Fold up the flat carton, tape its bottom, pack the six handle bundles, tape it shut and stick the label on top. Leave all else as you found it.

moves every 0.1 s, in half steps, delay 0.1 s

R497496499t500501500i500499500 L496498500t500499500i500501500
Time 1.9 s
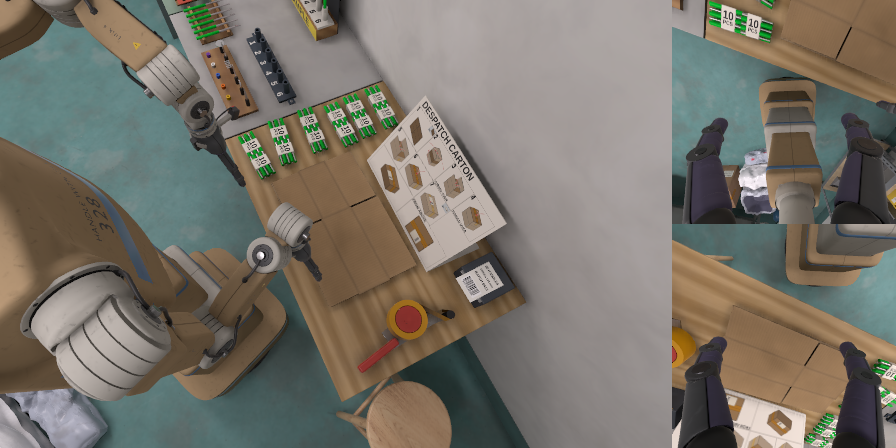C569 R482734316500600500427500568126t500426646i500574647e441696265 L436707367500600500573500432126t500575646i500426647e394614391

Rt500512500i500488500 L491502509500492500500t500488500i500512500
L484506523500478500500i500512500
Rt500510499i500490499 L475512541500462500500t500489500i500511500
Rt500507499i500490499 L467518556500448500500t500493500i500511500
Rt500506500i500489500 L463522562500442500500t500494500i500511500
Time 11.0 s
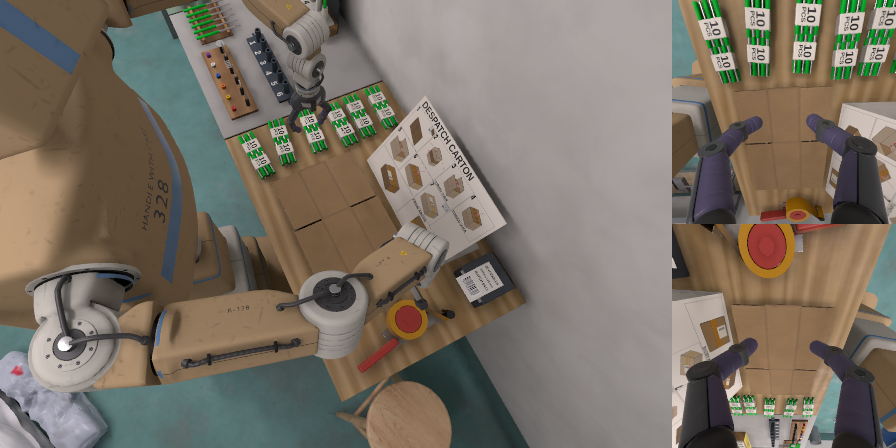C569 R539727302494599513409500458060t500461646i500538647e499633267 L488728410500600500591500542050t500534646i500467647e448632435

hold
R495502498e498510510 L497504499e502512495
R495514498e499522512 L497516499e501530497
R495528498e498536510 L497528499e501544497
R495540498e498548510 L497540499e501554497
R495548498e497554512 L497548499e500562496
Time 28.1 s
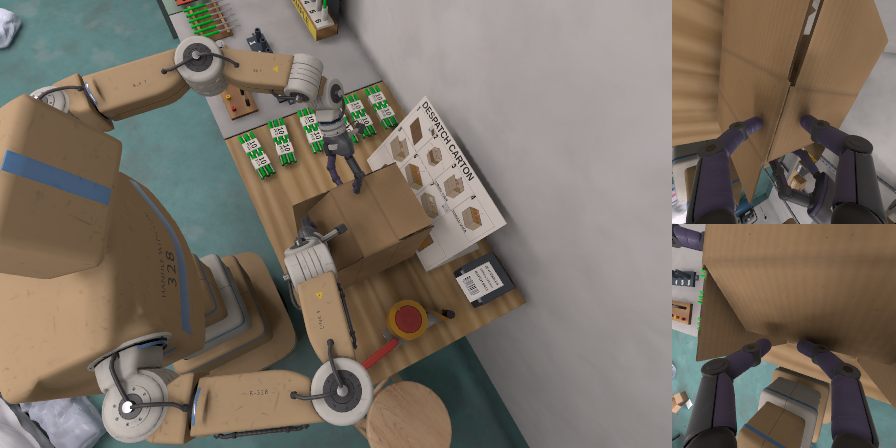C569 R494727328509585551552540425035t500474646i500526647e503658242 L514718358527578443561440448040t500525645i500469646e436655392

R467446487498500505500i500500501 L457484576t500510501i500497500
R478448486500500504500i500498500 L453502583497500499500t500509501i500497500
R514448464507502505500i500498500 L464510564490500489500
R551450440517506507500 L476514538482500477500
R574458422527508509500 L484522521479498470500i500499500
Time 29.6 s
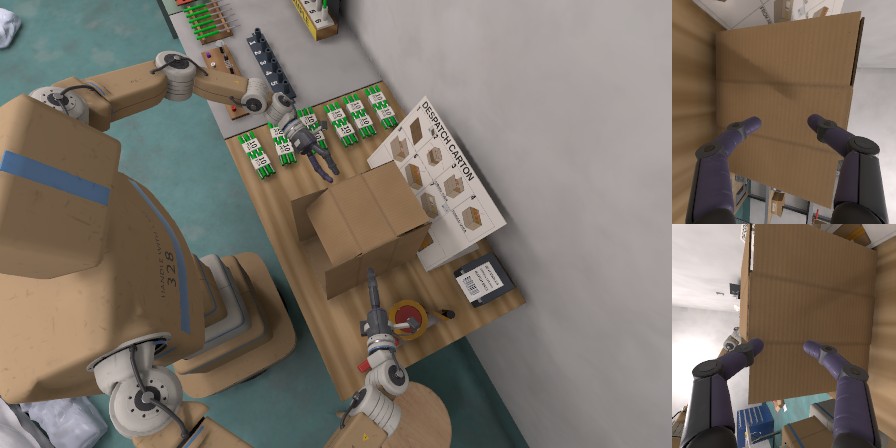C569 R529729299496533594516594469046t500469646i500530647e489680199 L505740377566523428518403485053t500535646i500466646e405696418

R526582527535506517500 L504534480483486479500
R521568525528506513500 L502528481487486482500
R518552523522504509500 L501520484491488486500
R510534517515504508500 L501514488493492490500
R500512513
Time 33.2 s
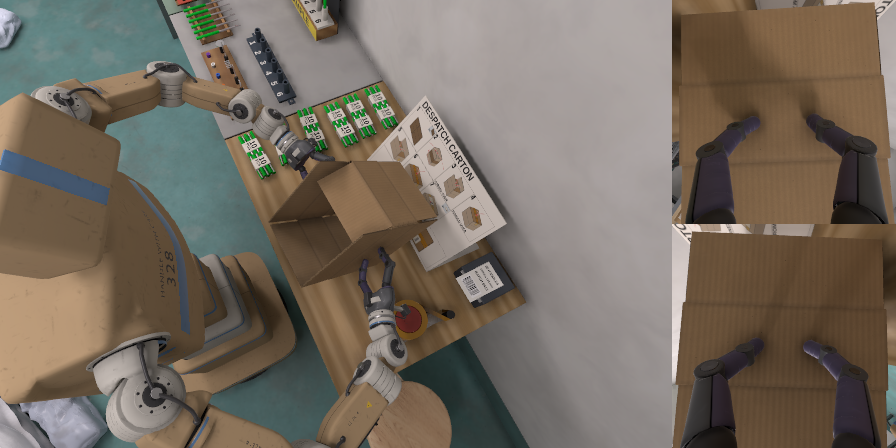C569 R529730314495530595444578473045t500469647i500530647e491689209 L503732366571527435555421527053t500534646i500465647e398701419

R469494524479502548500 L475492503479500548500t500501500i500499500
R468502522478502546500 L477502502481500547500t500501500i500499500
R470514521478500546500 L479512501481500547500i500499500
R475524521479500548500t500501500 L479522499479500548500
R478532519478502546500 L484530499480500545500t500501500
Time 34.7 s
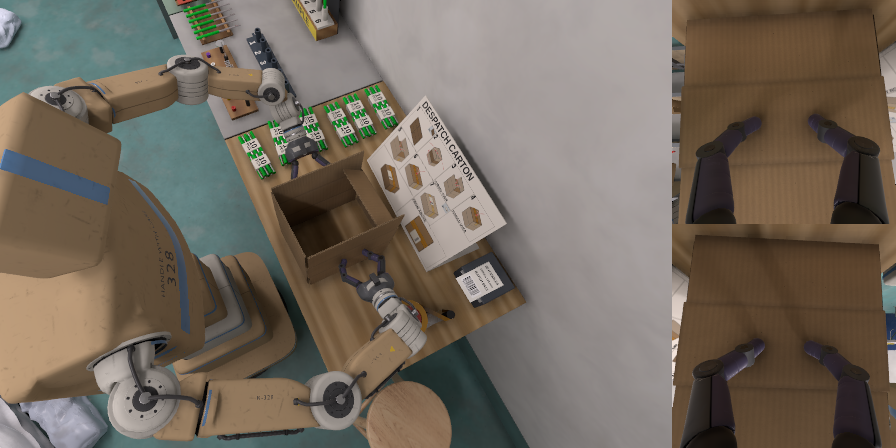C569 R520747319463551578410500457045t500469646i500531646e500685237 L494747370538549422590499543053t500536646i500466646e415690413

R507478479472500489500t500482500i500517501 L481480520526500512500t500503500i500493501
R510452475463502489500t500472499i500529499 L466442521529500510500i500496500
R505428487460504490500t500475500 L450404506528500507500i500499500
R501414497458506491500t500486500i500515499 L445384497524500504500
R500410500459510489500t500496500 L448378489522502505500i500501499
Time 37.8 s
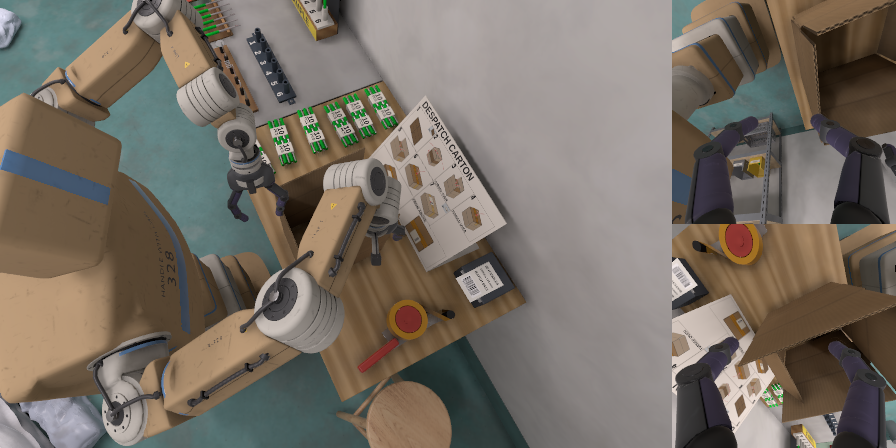C569 R524701319505600508400505503104t500440646i500560647e489629268 L463701332507595469598499517060t500539646i500462647e427632397

B498481538
L498498496 B497475552
B497470563
B496466569
B496464574
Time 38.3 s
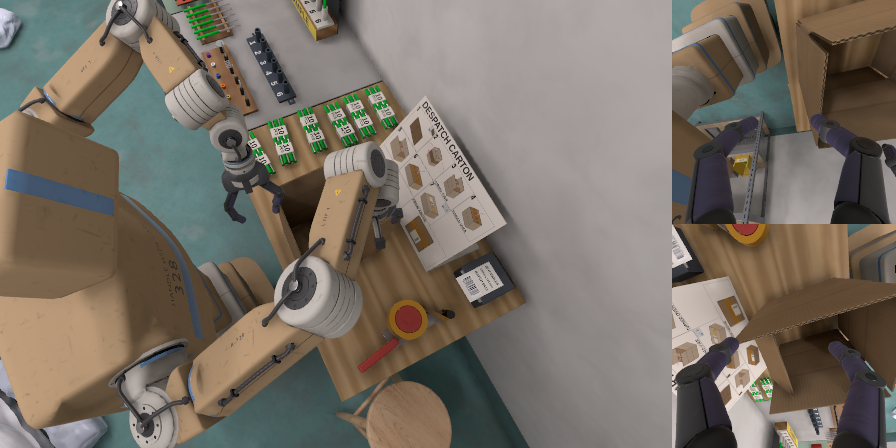C569 R523701328504600509401505488104t500440646i500560647e496629273 L461701332511595470595499532060t500539646i500462647e415632391

B497465572
B497467568
B497470562
B497476551
B497481538
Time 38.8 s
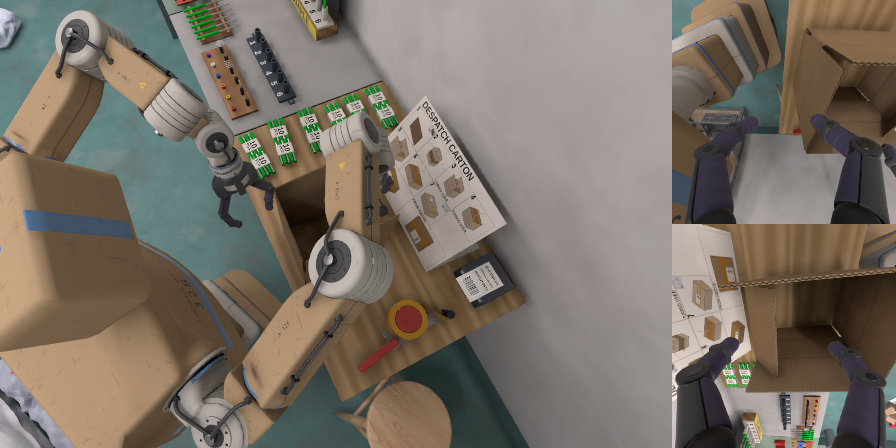C569 R519701343502600509407505463104t500440646i500560647e507629283 L459701331519595474583499555060t500539646i500462647e398632377

B498489522
hold
hold
hold
hold
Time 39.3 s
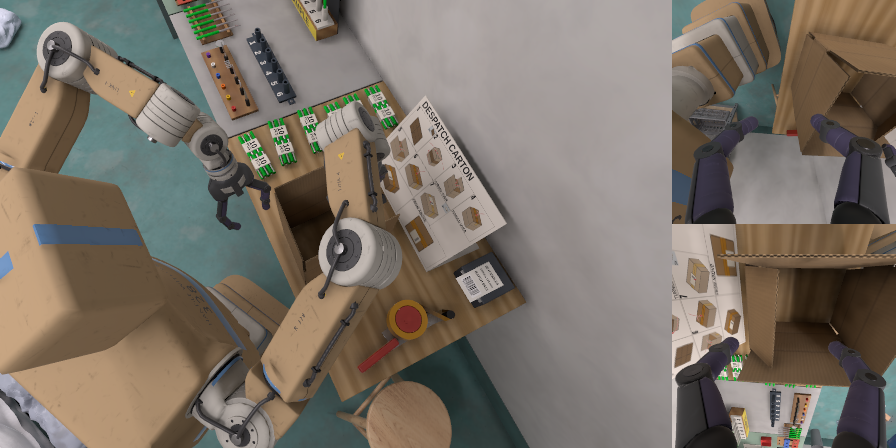C569 R517701348501600510410505456104t500440646i500560647e509629287 L457701331521595476579499561060t500539646i500462647e394632372

hold
R499526494495498504500 L501506493500498500500
R500560496488498508500e484536532 L504516489
R500592496482496513500e468562553 L508524485501496502500
R500604496478496515500e456584561 L510528484499494503500
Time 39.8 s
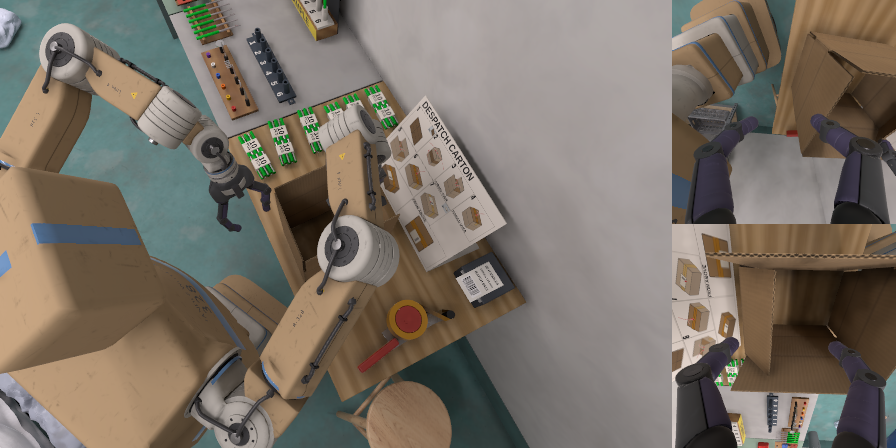C569 R517707347498600505411500455104t500440646i500560647e509632289 L458703330521595476579499562060t500539646i500462647e395633372

R498592496487496511500e474580543 L510526489
R496562497 L509518500500498500500
R497544493 L508512503
R495538494500500500500 L511506504
R495530494 L519502507500494500500
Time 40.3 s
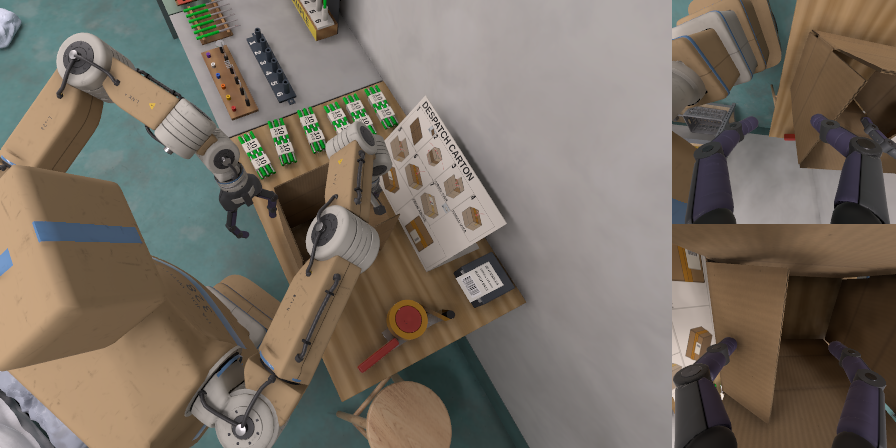C569 R517728347491600496412490453106t500437645i500560647e505646297 L461709329520595476577500564060t500539646i500462647e399637371

R494526492t500502501 L529500510499486498500
R497518493t500502501 L537502511499480498500
R497514493t500502501 L539504512498478496500
R496512491 L538510510498476496500
L537516509498476496500
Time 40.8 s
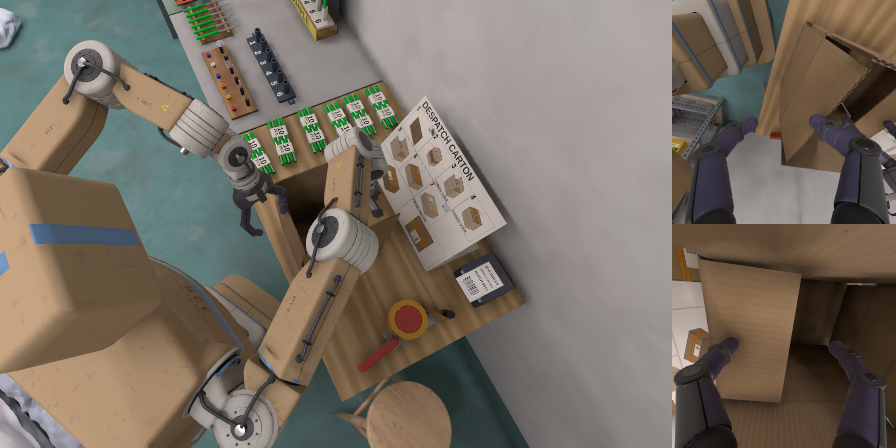C569 R517731347493600497412492453104t500440646i500560647e505649297 L469710332524595478568500573058t500537646i500462647e403638369

L535522508498474496500
L532526507498474496500t500504501
L529532506498474496500t500505501
L527534505498472496500t500506501
L523536502498472496500t500506501
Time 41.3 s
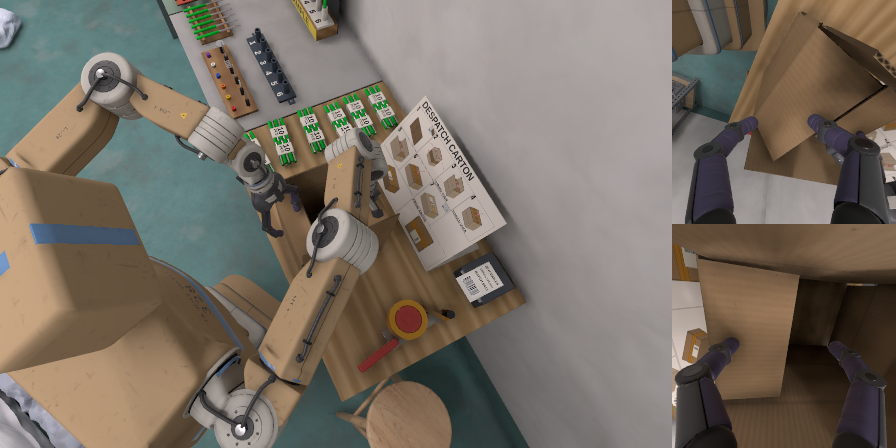C569 R517732347493600496412492453104t500440646i500560647e505649297 L478716334531593482550500587057t500536646i500462647e407644367

L521536503498474496500t500506501
Rt500500501 L520538504497478495500
L515542504497484495500
L511544504497492495500t500504500
L506542504
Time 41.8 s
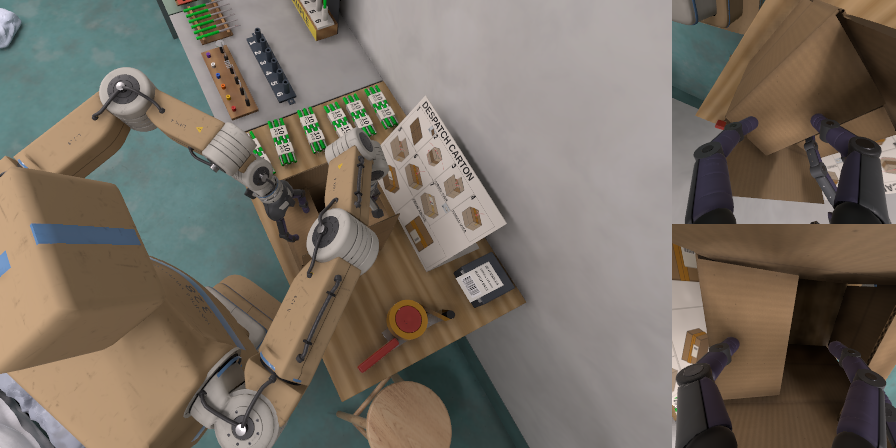C569 R517732347493600496412492453104t500440646i500560647e505649297 L484726336538592488530500595060t500539646i500462647e410652367

L501526502499500498500
hold
hold
L499498498t500497500i500505500
Rt500499500 Lt500492499i500512498
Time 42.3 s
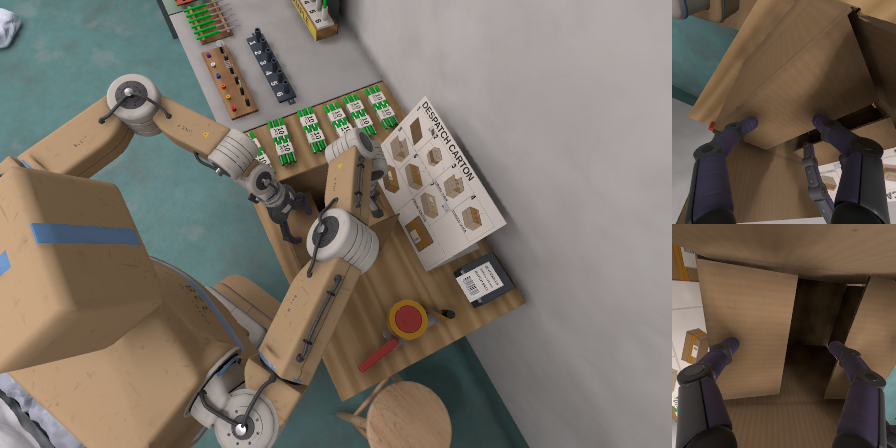C569 R517732347492600496412492453104t500440647i500560647e505649297 L485732336540591488529500596062t500541646i500462647e410656367

Lt500487498i500518496
Rt500499499 Lt500487498i500514497
hold
L499498498500500500500i500502500
hold
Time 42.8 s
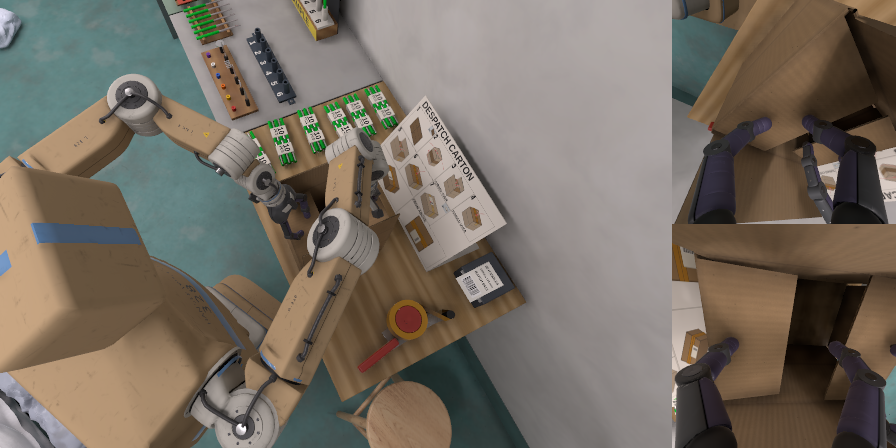C569 R517732347492600496412491453104t500440646i500560647e505649297 L485732337540591488529500596032t500528644i500479644e410656367

hold
hold
R493502490t500493501i500506500
R490502489t500486501i500514500 Lt500503501i500495501
R490502489t500485500 Lt500510502i500486503
R491502491t500487498 Lt500514502i500481503
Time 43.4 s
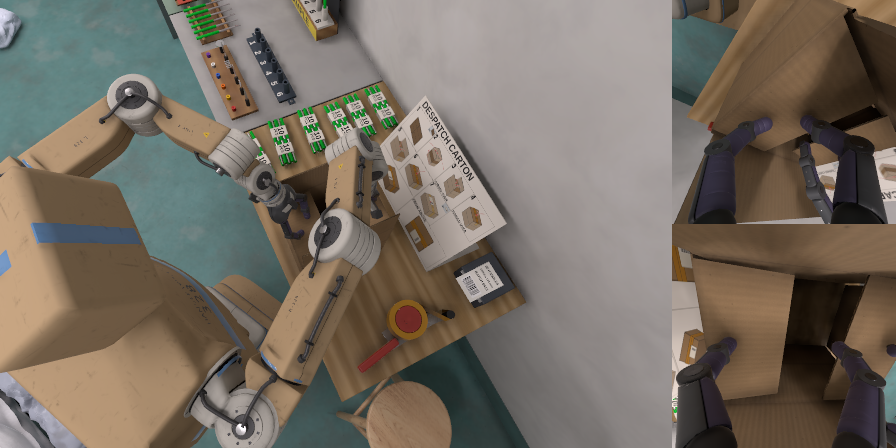C569 R516732347492600496412491453115t500436647i500567647e506649297 L486732337540591488529500596032t500527644i500479644e410656367

R490502489500500500500t500492497 Lt500513501
R490502489 Lt500510500i500491500
R490500489t500500499 Lt500508501
R490500489t500502501 L497498499
R492504488501502497500t500504502 L495496498
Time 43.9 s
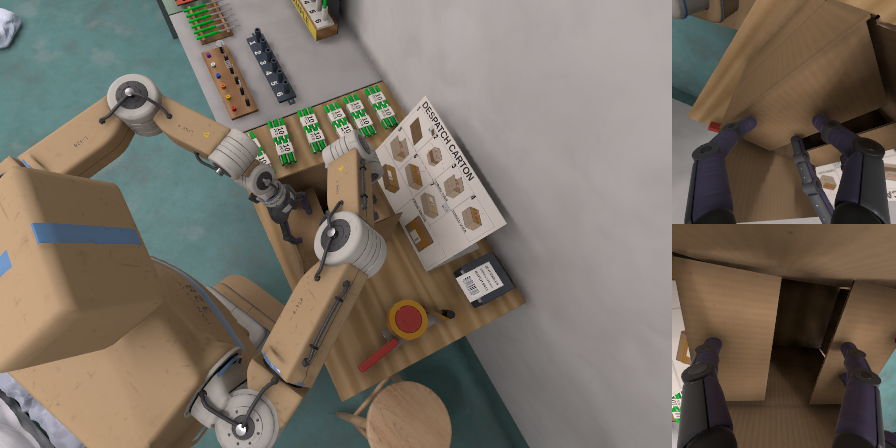C569 R514732346493600497412492453126t500420644i500574647e508647295 L486732337540591488529500596065t500542646i500460647e410656367

R493508490505502491500t500506503 L492490497
R494510492505500491500t500508503 L488470494t500501500
R492508493502500495500t500509504i500499500 L486446494499500498500t500498499
R492506493501500497500t500510504 L486424502497500495500t500497499
Rt500510504 L489412514496500491500t500497500
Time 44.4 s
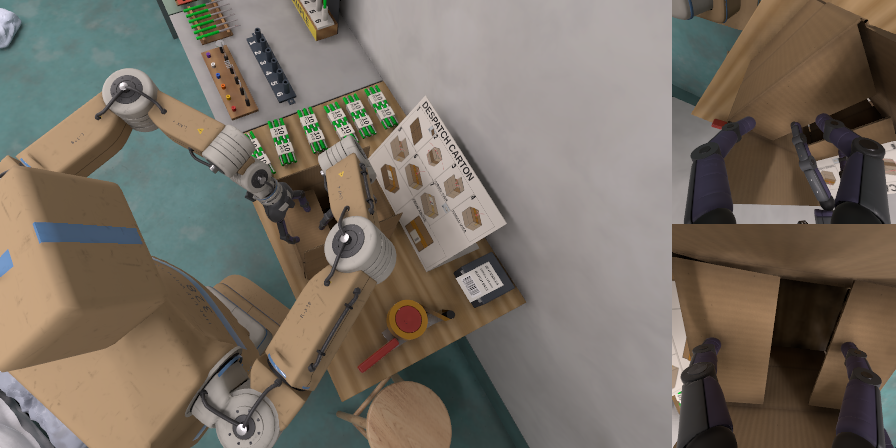C569 R514734345499600500412500453126t500420643i500575646e512646293 L484726336540591488529500596069t500544646i500459646e409652368

Rt500511505 L491410527494502487500
Rt500511505i500499501 L490418538489504486500t500499500
Rt500512505 L487446555481510485500
Ri500498501 L486470571475514485500
Rt500511504 L484486581471516485500
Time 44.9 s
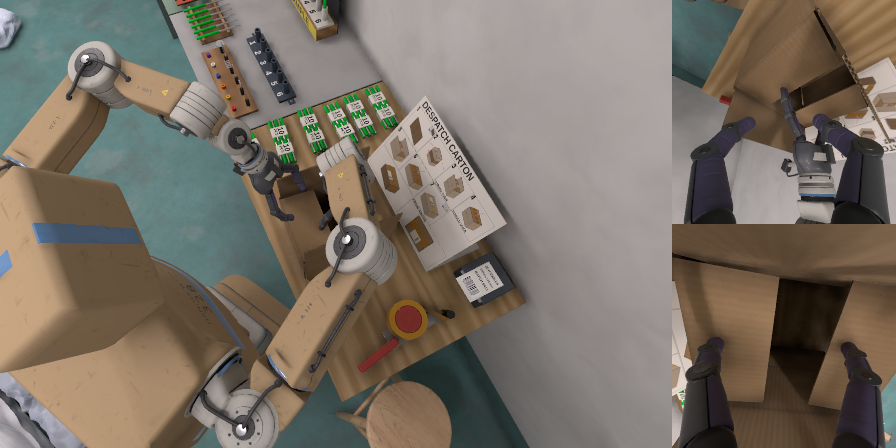C569 R514734345500600501412501453126t500423645i500575647e512646292 L482705344550584479533504594065t500541646i500459646e396646377

Rt500511504 L485494580470516483500
L494508565478512486500
L502518546484508490500
Rt500511503 L505514520
L503504505
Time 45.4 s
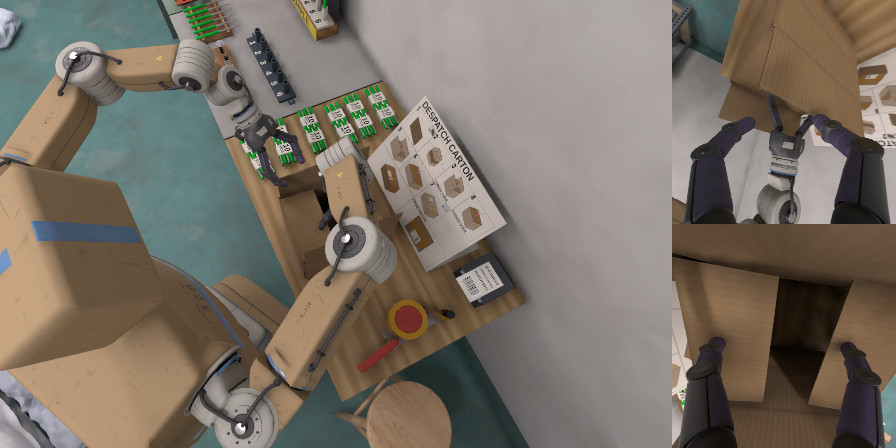C569 R514734345501600501412501453126t500424646i500574647e512646292 L479705362555570455545520587065t500541646i500459646e385655384

L499500498500500500500
Rt500506502 L498498496
R497504495t500505502
hold
Rt500503501
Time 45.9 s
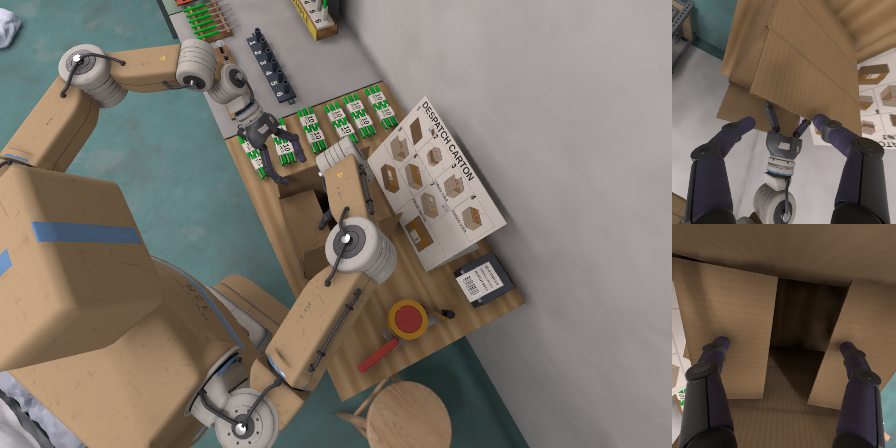C569 R514734345500600500412501453126t500429647i500574647e512646292 L480706363556569454546521586065t500541646i500459646e385656384

hold
Rt500502500
Rt500501500 L500498496
Rt500500501i500499500 L501500493
Rt500499500
hold
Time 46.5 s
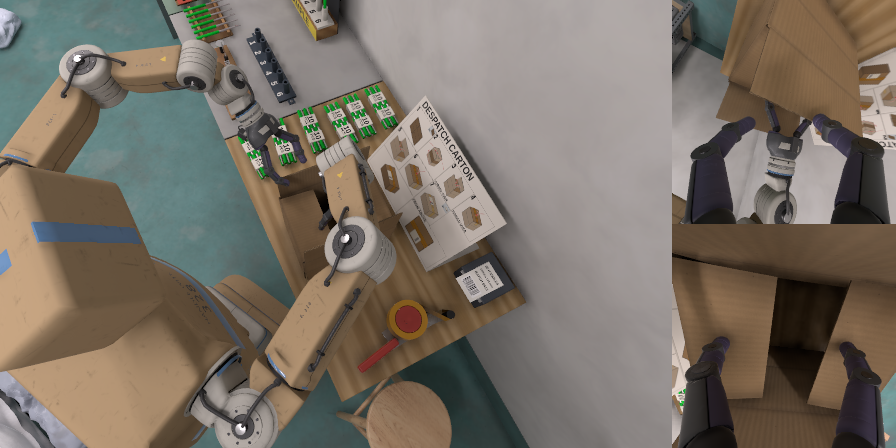C569 R513734345500600500412500453126t500428647i500573647e512647292 L480707363556569454546521586065t500541646i500459646e385656384

Rt500499499
Rt500498499
Ri500501500 L507498497500504500500
L520500495500510500500
L527500491500510500500
L527502487499510503500
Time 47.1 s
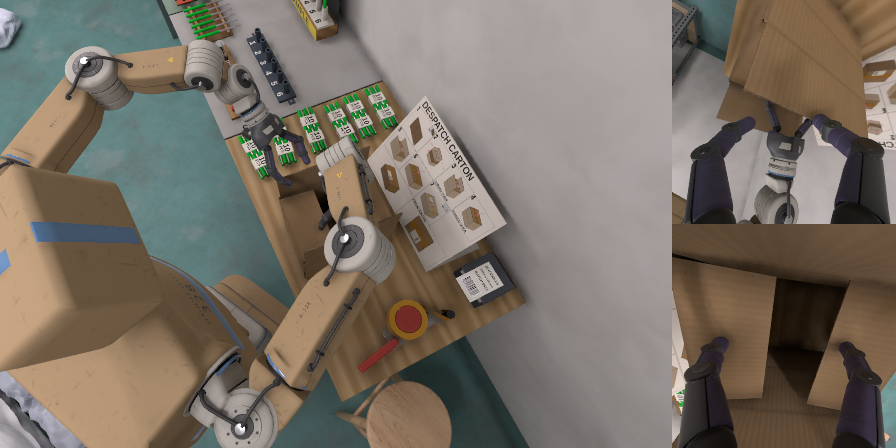C569 R513734345500600500412500453126t500427647i500573647e512647293 L483707362553569451550521584065t500541646i500459646e389655382

L523500482499508503500
Rt500499500i500502500 L516498474496504502500
R498504496 L513500467495500503500
R498504496 L513504467493500503500
R498504496500500500500i500501499 L513508467494500505500
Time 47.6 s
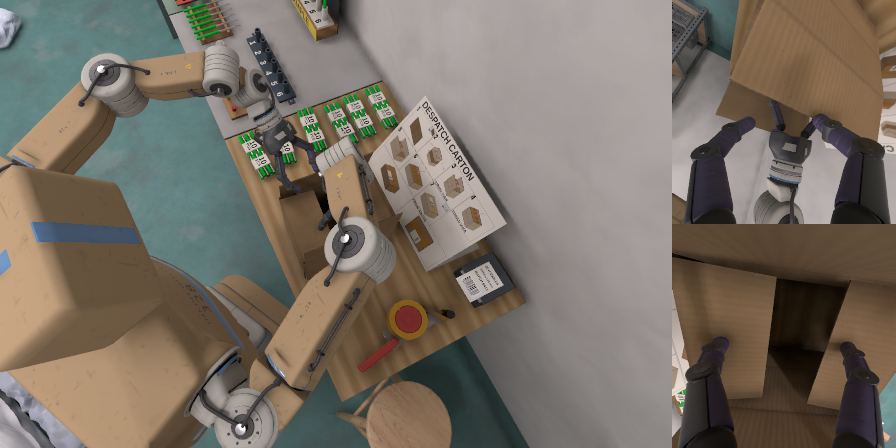C569 R513734345500600500412500453126t500428647i500574647e512647293 L488707357550568447553525581066t500542646i500459646e398654377

L511512468494500505500
R498504496 L510520466494500505500
L511528468491500504500
Rt500498499 L511536468493502503500t500499501
L508544470498502501500
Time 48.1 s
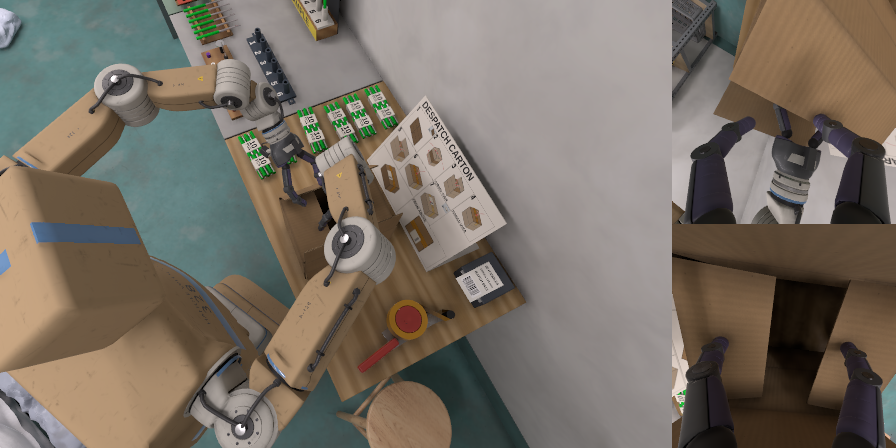C569 R513735345500600500412500453126t500427647i500574646e512647293 L491712350548567443551532580066t500542646i500459646e402657374

L504538476
L500522487500500500500
hold
hold
Lt500501500
R499480498500502500500
